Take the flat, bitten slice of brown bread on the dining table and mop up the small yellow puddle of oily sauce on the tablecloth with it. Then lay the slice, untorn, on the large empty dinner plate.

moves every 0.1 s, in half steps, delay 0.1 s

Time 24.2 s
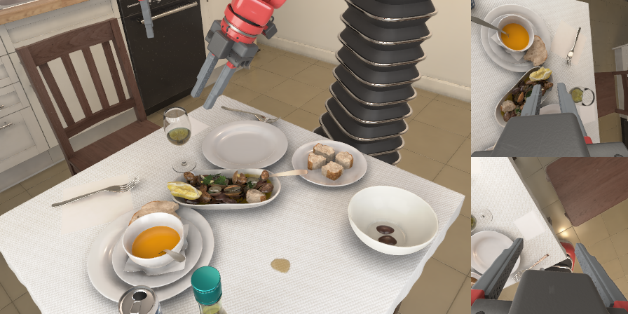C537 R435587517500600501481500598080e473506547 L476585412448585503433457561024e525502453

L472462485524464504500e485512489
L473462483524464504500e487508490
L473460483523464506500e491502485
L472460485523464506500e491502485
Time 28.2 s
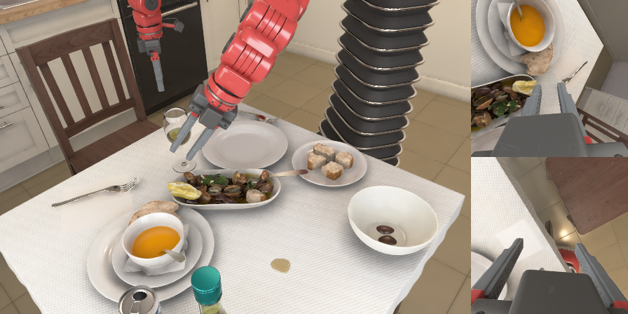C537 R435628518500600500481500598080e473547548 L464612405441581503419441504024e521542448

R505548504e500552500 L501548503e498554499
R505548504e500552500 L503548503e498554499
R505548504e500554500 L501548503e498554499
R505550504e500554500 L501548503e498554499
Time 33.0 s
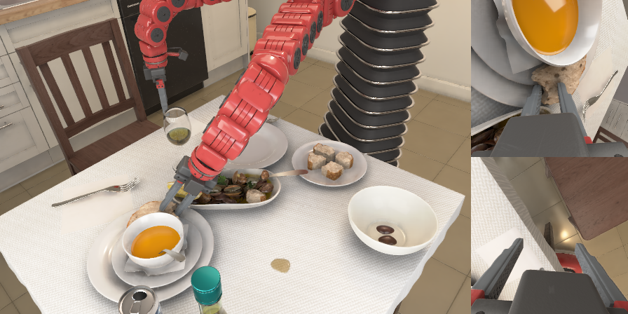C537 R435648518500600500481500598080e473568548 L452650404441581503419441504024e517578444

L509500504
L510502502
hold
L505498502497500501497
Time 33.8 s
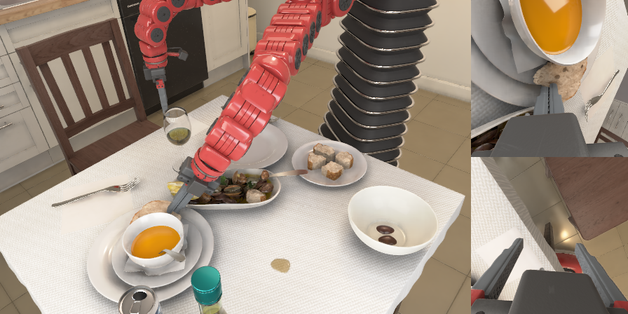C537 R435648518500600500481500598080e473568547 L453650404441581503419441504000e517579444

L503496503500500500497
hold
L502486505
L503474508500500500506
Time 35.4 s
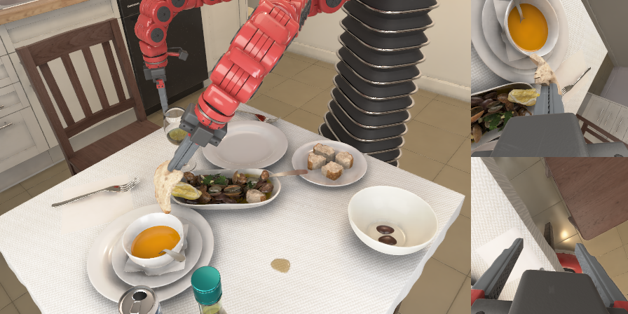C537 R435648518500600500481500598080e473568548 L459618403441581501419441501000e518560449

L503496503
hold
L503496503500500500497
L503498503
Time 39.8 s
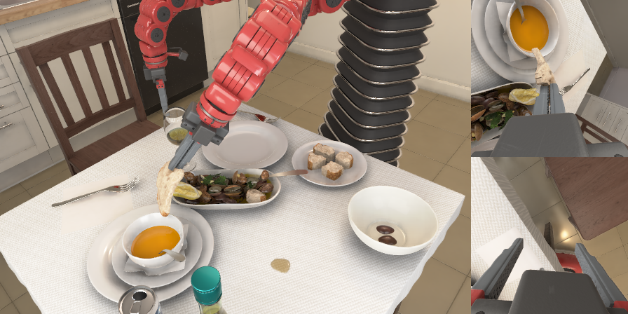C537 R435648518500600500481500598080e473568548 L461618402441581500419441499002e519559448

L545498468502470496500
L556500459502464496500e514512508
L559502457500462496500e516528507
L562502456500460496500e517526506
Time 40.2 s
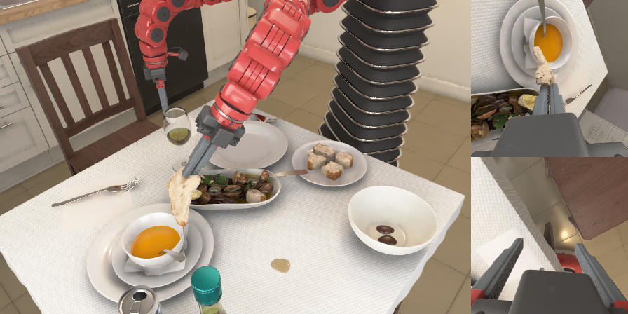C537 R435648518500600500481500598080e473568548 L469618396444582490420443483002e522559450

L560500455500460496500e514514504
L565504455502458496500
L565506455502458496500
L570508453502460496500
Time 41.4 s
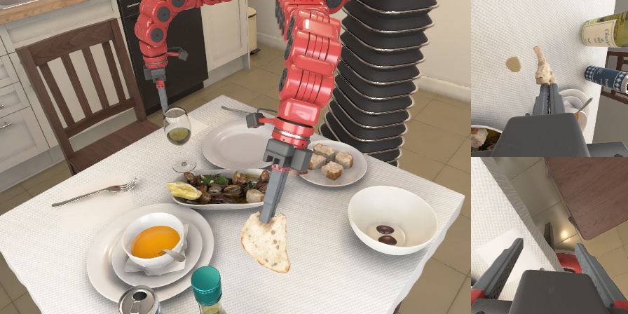C537 R435648518500600500481500598080e473568548 L505624369470586460449450430002e531563447

hold
hold
hold
hold
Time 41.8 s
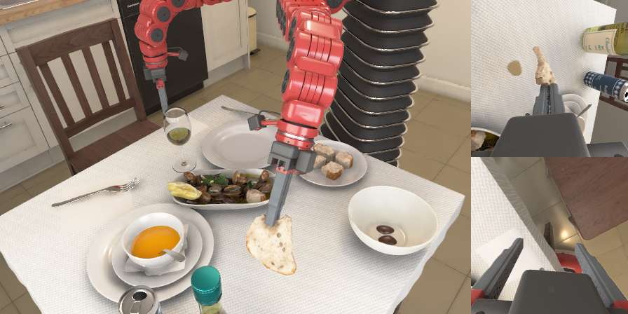C537 R435648518500600500481500598080e473568548 L506624368471587459451450429002e532563446

hold
hold
hold
L504496502e501514498
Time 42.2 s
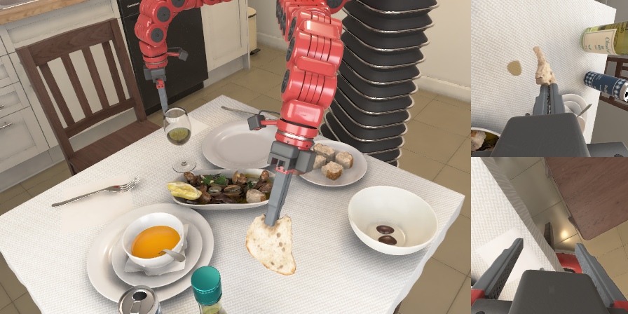C537 R435648518500600500481500598080e473568548 L506624368471587459451450429002e531563446

Le503528497
Le508536497
L498498504500500500500e508536493
Le512536492
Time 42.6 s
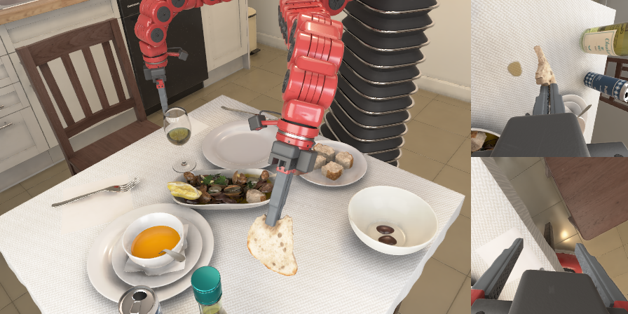C537 R435648518500600500481500598080e473568548 L506624368471587459451450429002e532566446

L501498503e518538490
Le520532489
L502512505
L502526505
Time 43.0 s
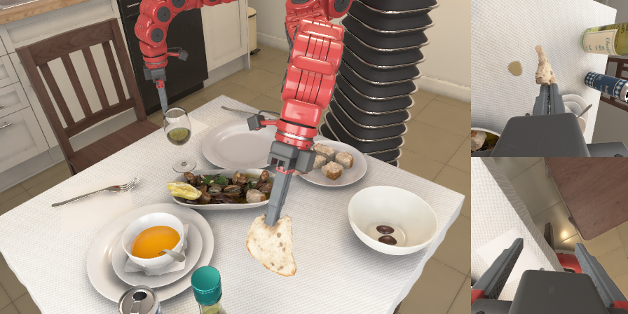C537 R435648518500600500481500598080e473569548 L506624368472587459450450429002e535573445

L506550511
L509566513e520560509
L512568517e528568511
L516564523
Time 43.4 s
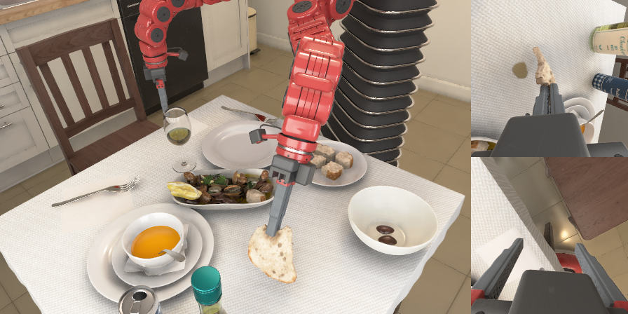C537 R435648518500600500481500598080e473568548 L507634370472587459451450429002e538580446

L518550524
L517546525e535550516
L519542526e541552512
L517538525e542548510
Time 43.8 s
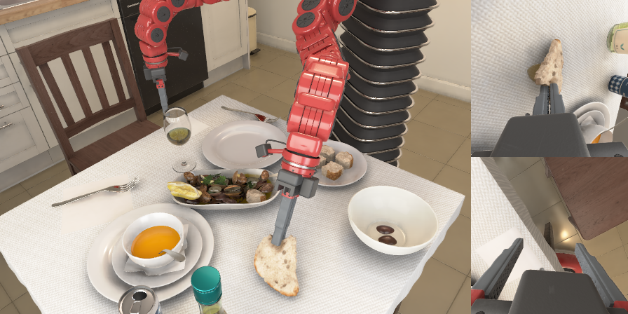C537 R435648518500600500481500598080e473568547 L510645374472587459451450429002e544591448

L515534525
L516532523
L516532523
L516526518
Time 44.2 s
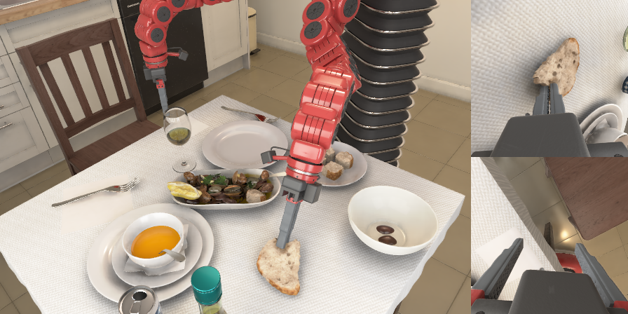C537 R435648518500600500481500598080e473569548 L513652378472587459450450429002e552600451

L511518514
L509506509
L507498503
L508494497
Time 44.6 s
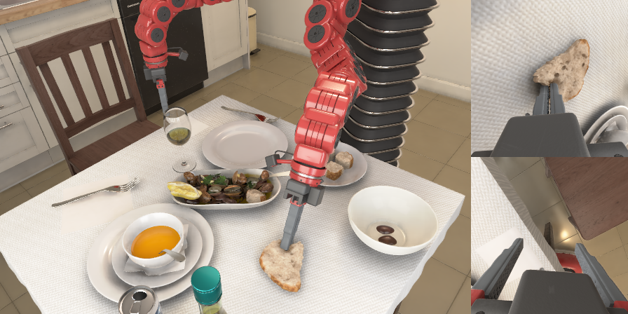C537 R435648518500600500481500598080e473568548 L515656380471587459451450429002e556603453

L503494493
L501496489
L494496489
L491498491
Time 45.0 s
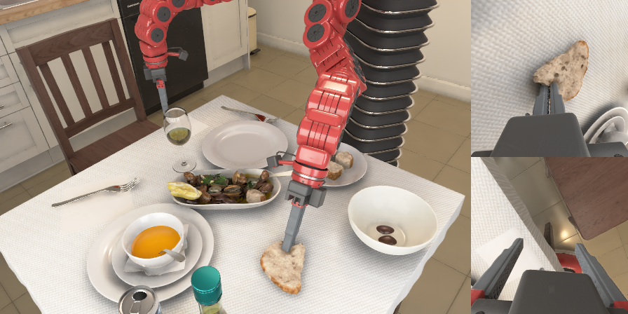C537 R435648518500600500481500598080e473568548 L515655378471587459451450429002e555603452

L487498499
L483496508
L487494514
L492496518
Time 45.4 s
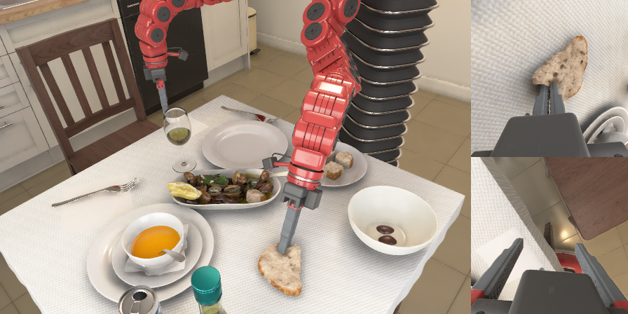C537 R435648518500600500481500598080e473568548 L512656378471587459451450429002e552602451

L500498520
L506498520
L512496517
L514496513
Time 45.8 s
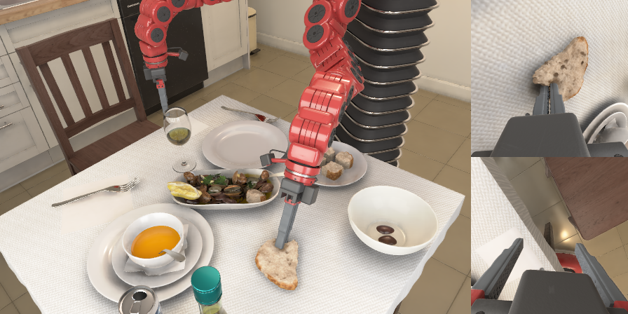C537 R435648518500600500481500598080e473568548 L512656381472587459451450429002e554603453

L518498508
L520498505e518512495
L520498496
L516496490
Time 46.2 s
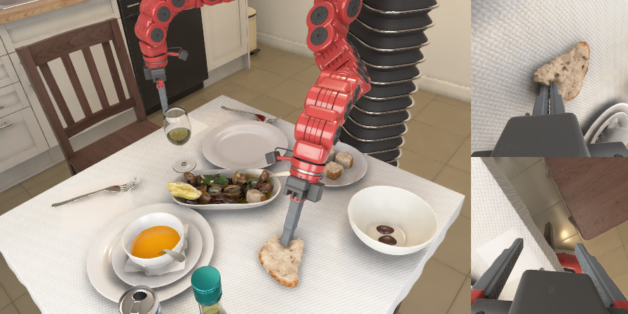C537 R435648518500600500481500598080e473569548 L515656382472587459451450429002e558604454

L510498487
L505496485
L499496484
L491496485
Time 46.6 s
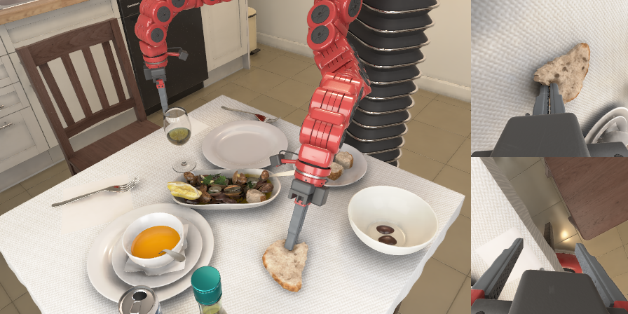C537 R435648518500600500481500598080e473568548 L517656379471587459451450429002e558604452

L486496492
L482496496
L483496503
L483496508
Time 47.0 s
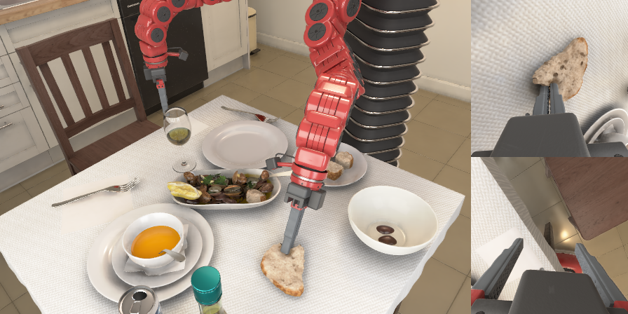C537 R435648518500600500481500598080e473568548 L514656377471587459451450429002e554603451

L487496514
L492496518
L500496520
L506498520
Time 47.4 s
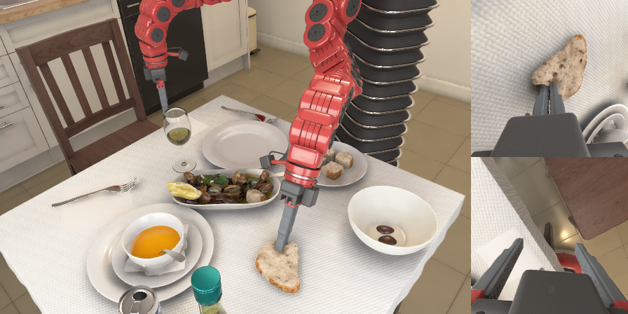C537 R435648518500600500481500598080e473568548 L512655380471587459451450429002e553604452

L511498518
L516498514
L518496508
L522496501
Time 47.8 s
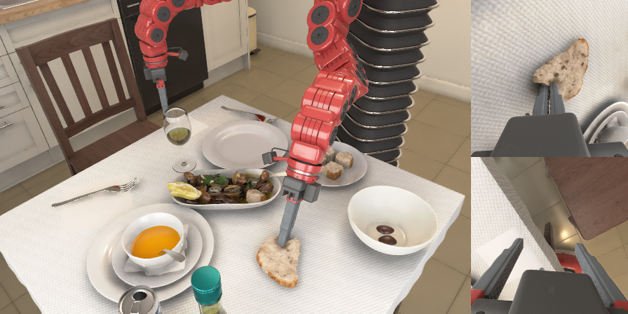C537 R435648518500600500481500598080e473568548 L513656382471587459451450429002e557605453

L520496496
L516498490
L508496486
L504496482
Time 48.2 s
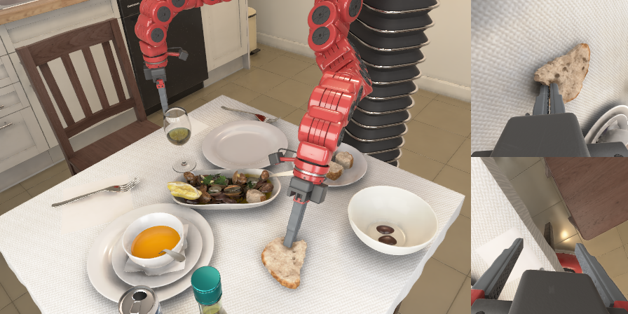C537 R435648518500600500481500598080e473568548 L517656381471587459451450429002e559605453

L497496483
L493496486
L486496492
L484496497
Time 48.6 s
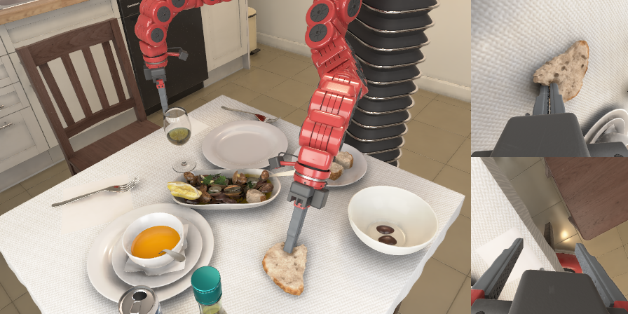C537 R435648518500600500481500598080e473568548 L516656378471587459451450429002e556603451

L483496503
L483496508
L487496514
L492498518
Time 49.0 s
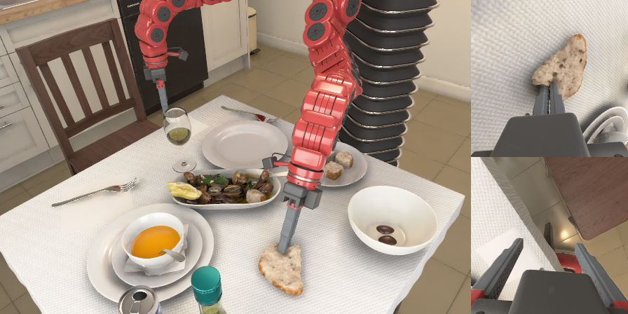C537 R435648518500600500481500598080e473568548 L512656378471587459450450429002e553603451

L500496520
L504496520
L511496518
L516498514
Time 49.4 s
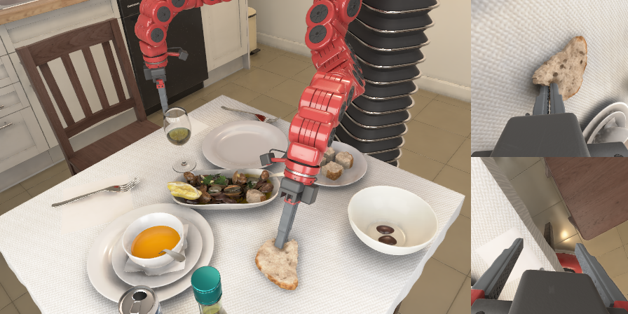C537 R435648518500600500481500598080e473568548 L512656381471587459451450429002e555604453

L518496508
L521496503
L520498496
L516498490
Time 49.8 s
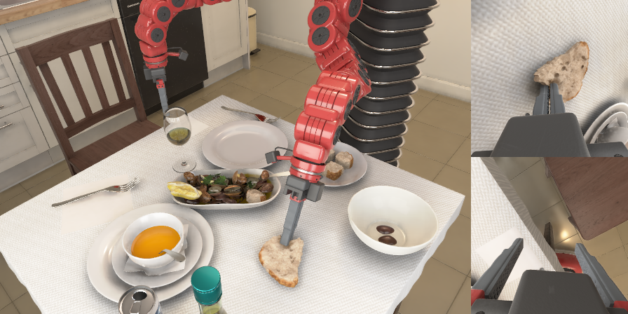C537 R435648518500600500481500598080e473568548 L515655382471587459451450429002e559605453

L509498484
L506496483
L501496487
hold
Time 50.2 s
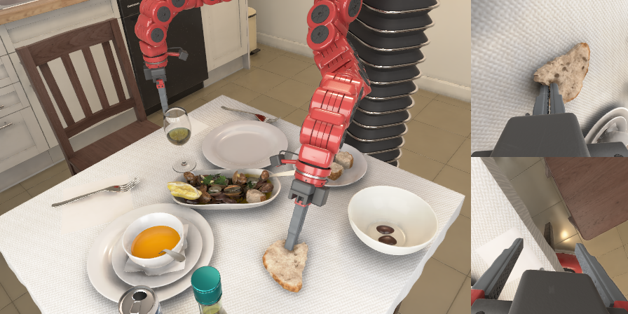C537 R435648518500600500481500598080e473568548 L517656379471587459451450429002e558604452

hold
L501496503
hold
hold
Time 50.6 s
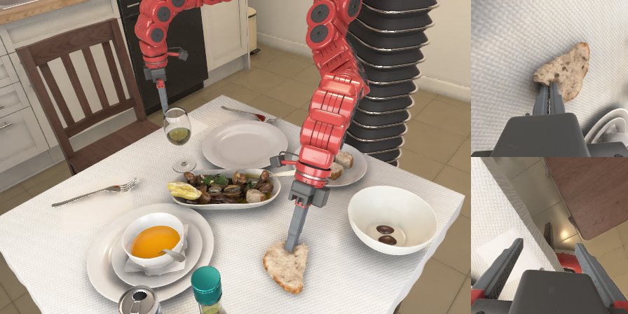C537 R435648518500600500481500598080e473568548 L517656379471587459451450429002e557604452

hold
hold
L502496501
hold
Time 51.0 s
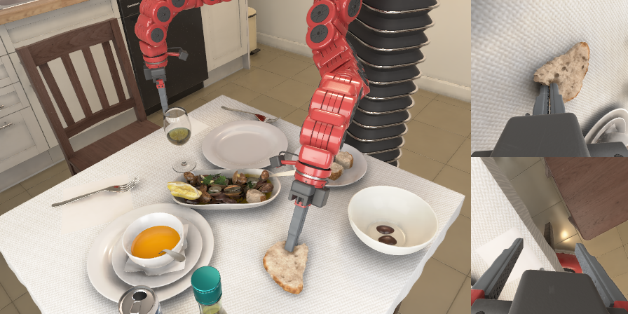C537 R435648518500600500481500598080e473568548 L517656379471587459451450429002e557604452

hold
L495496496
L491496491
L484496493
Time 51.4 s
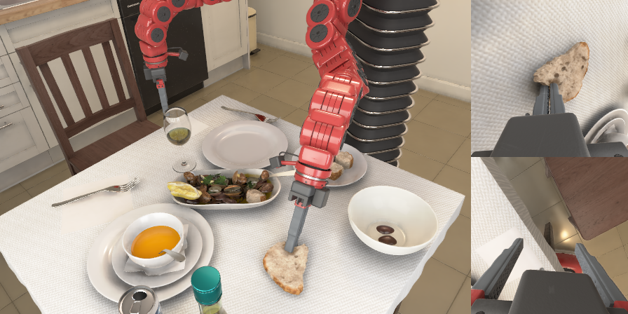C537 R435648518500600500481500598080e473568548 L516656378471587459451450429002e557604451

L483498499
L482496505
L484496510
L489496515
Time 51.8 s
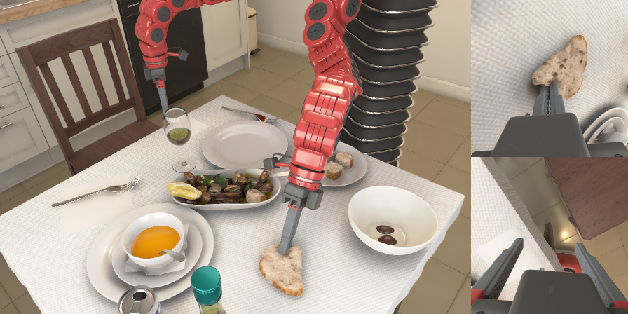C537 R435648518500600500481500598080e473568548 L513656377471587459451450429002e553603451

L494498519
L502496521
L507496519
L513496515
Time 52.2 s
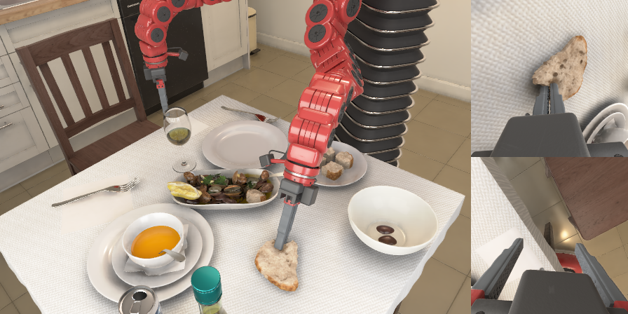C537 R435648518500600500481500598080e473568548 L512655381471587459450450429002e554604452

L517498512
L519496506
L520496500
L519496493
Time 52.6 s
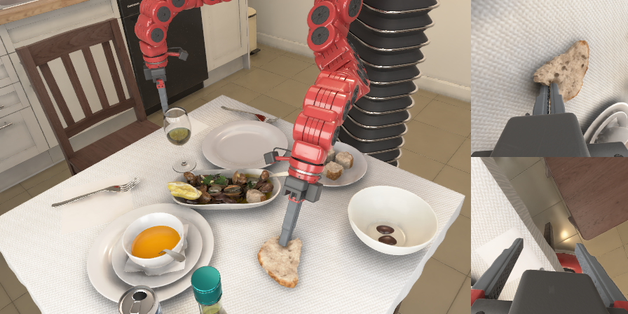C537 R435648518500600500481500598080e473568548 L515655382471587459451450429002e558605453

L514498489
L508498486
L503496484
L496496485
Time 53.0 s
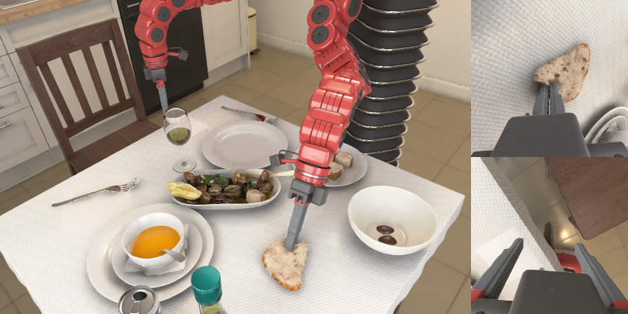C537 R435648518500600500481500598080e473568548 L517656380471587459451450429002e558604452

L491496487
L485496493
L484496497
L482496505
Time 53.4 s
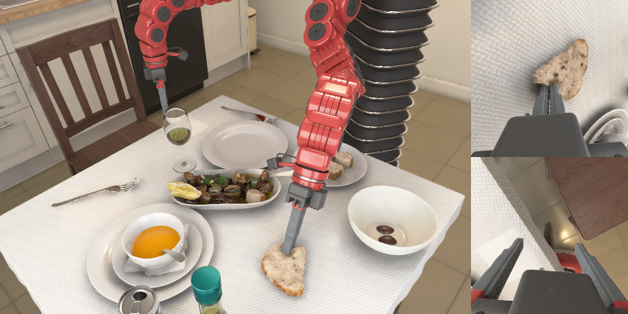C537 R435648518500600500481500598080e473568548 L515656377471587459451450429002e555603451

L484496510
L489496515
L494496517
L500498520
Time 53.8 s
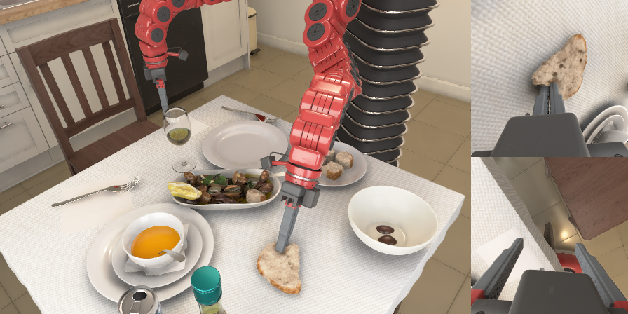C537 R435648518500600500481500598080e473568548 L512655379471587459451450429002e553603451

L506498520
L514498517
L518496513
L519496506
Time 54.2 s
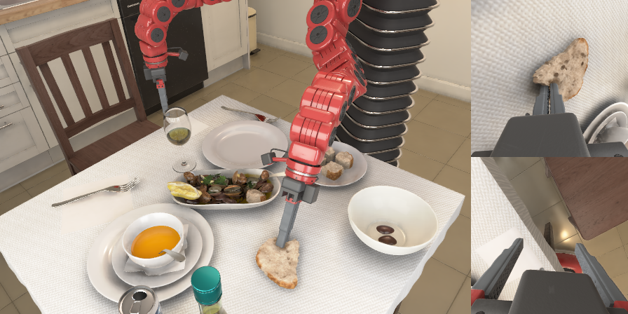C537 R435648518500600500481500598080e473568548 L513656382471587459451450429002e556605453

L520496500
L519498493
L514498489
L507496485
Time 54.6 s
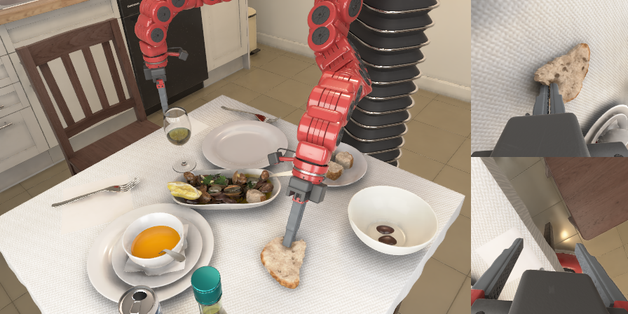C537 R435648518500600500481500598080e473568548 L516656381471587459451450429002e559605453

L501494483
L497496483
L491496487
L485496493
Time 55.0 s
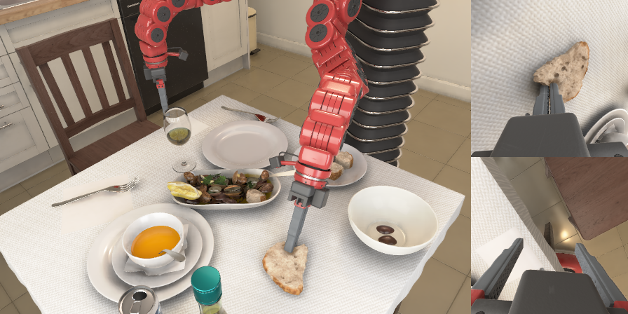C537 R435648518500600500481500598080e473568548 L516656378471587459451450429002e556603451

L483496499
L482498505
L484496510
L489496515
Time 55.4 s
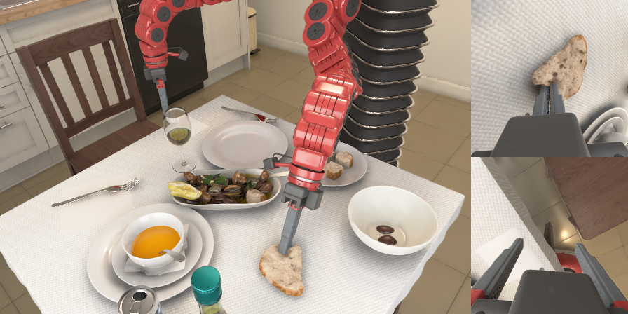C537 R435648518500600500481500598080e473568548 L513656378471587459451450429002e553603451

L494496517
L502498521
L506498520
L512496517
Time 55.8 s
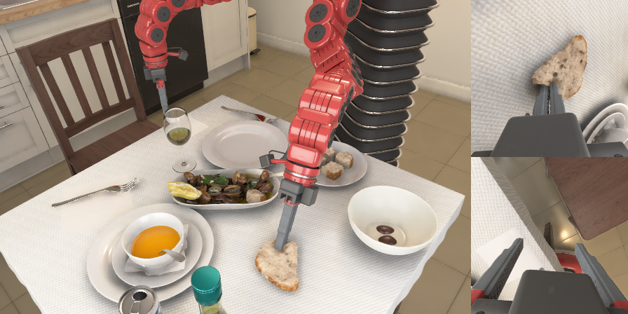C537 R435648518500600500481500598080e473568548 L512656381471587459451450429002e554604452

L517496510
L519496506
L520498500
L518496495
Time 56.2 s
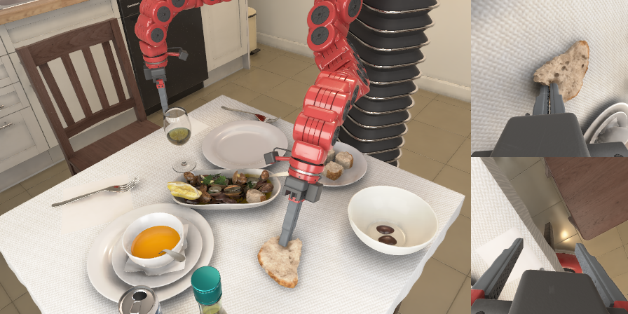C537 R435648518500600500481500598080e473568548 L515656382471587459451450429002e558605453

L516496490
L509496484
L503496484
L494496484
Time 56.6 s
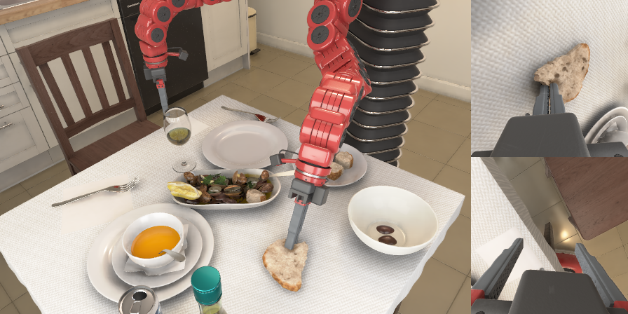C537 R435648518500600500481500598080e473568548 L517656380471587459451450429002e558604452

L491496487
L485496493
L483498499
L482498505
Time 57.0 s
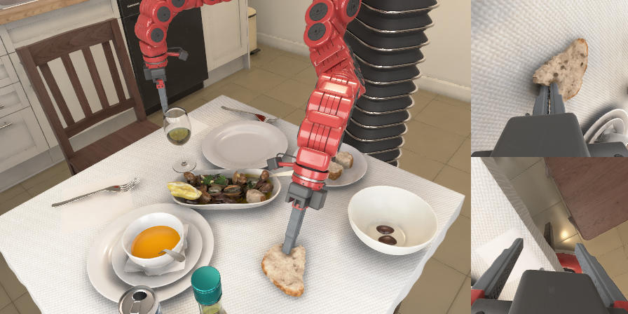C537 R435648518500600500481500598080e473568548 L515656377471587459450450429002e554603451

L484496510
L489496515
L494496517
L500496520
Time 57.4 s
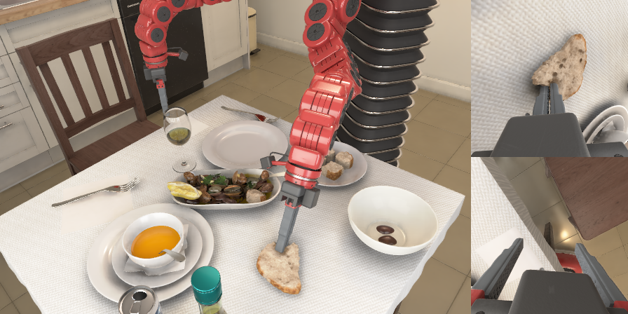C537 R435648518500600500481500598080e473568548 L512656379471587459451450429002e553603451

L506496520
L514498517
L519498511
L520496505
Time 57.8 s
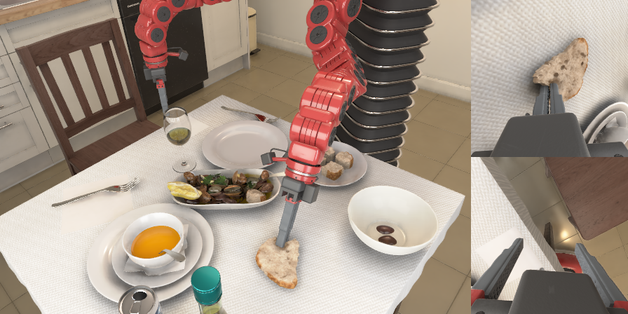C537 R435648518500600500481500598080e473568548 L513656382471587459451450429002e556605453

L520496500
L518496495
L514498489
L507496485
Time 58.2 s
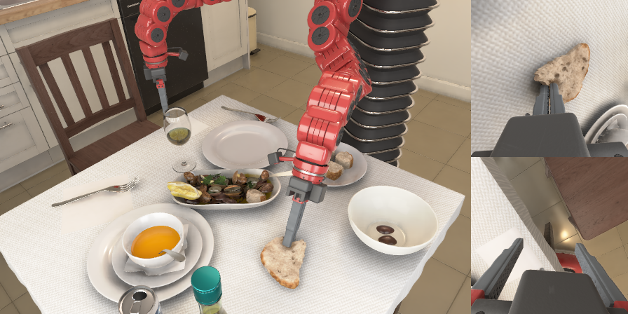C537 R435648518500600500481500598080e473568548 L516656381471587459451450429002e559605453

L503496484
hold
hold
hold
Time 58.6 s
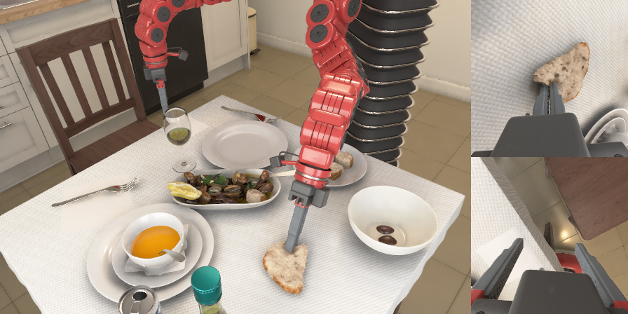C537 R435648518500600500481500598080e473568548 L517656379471587459451450429002e557604451

L497496497
L491496491
L484496493
L481498498
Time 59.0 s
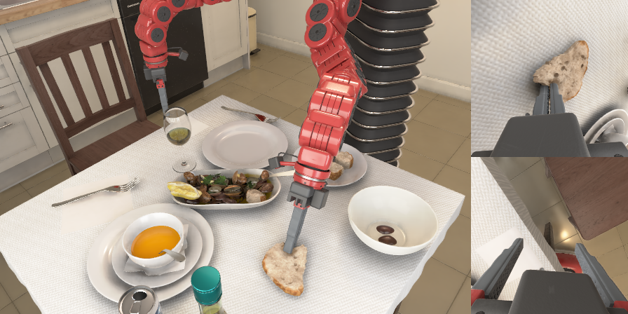C537 R435648518500600500481500598080e473568548 L516655377471587459451450429002e556603451

L482498505
L484496510
L489496515
L494496519
